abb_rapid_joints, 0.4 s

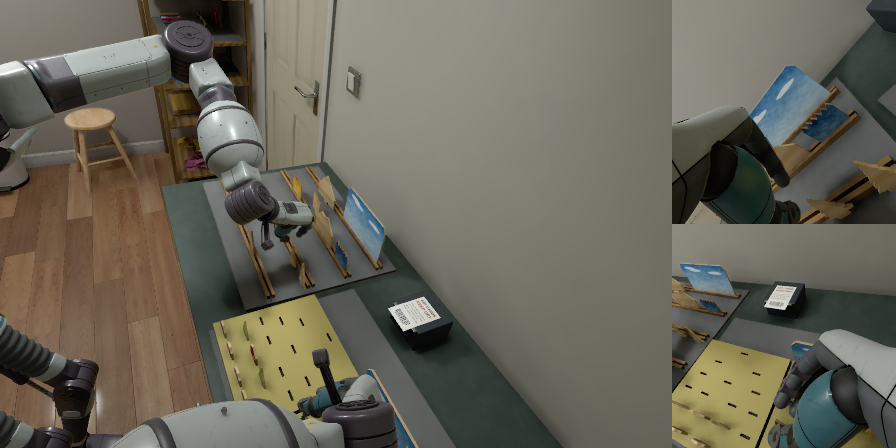R joints 133 49 -132 80 -33 55 172, 747 -278 229, -53 39 -76, 82 45 -34, 19, tips 21 38 153, 30 78 154, 6 78 154. L joints 124 39 -125 111 46 -90 100, 717 257 139, -4 40 -92, -90 -41 -14, 8, tips 22 -38 153, 23 -78 155, 9 -54 93. Torso joints 483. Base. Camera 685 -618 881, 13 77 -62, 99 -10 9
T_ROB_R: MoveAbsJ [132.9,49.4,-131.5,80.0,-32.7,55.2,172.1], vmax, fine, tool0;
T_ROB_R: g_MoveTo 19.5;
T_ROB_R: Set_thumb [21.3,38.1,153.1];
T_ROB_R: Set_index [29.7,78.1,154.4];
T_ROB_R: Set_middle [6.0,77.9,154.3];
T_ROB_L: MoveAbsJ [124.2,38.9,-124.9,111.3,46.2,-90.1,99.9], vmax, fine, tool0;
T_ROB_L: g_MoveTo 8.2;
T_ROB_L: Set_thumb [21.6,-37.6,153.1];
T_ROB_L: Set_index [23.4,-78.2,154.8];
T_ROB_L: Set_middle [8.8,-54.3,93.3];
Set_torso [482.8];
Set_base [0.0,0.0,0.0];

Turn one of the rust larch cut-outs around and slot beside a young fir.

T_ROB_R: MoveAbsJ [133.2,49.4,-131.5,80.2,-32.8,55.2,172.3], vmax, fine, tool0;
T_ROB_R: g_MoveTo 19.4;
T_ROB_R: Set_thumb [21.5,38.3,153.7];
T_ROB_R: Set_index [29.7,77.8,154.1];
T_ROB_R: Set_middle [6.0,78.3,155.0];
T_ROB_L: MoveAbsJ [123.5,39.4,-125.4,111.0,44.5,-89.7,99.8], vmax, fine, tool0;
T_ROB_L: g_MoveTo 7.9;
T_ROB_L: Set_thumb [21.5,-37.9,153.1];
T_ROB_L: Set_index [23.2,-78.5,154.7];
T_ROB_L: Set_middle [8.5,-53.6,92.7];
Set_torso [481.7];
Set_base [0.0,-0.1,0.0];
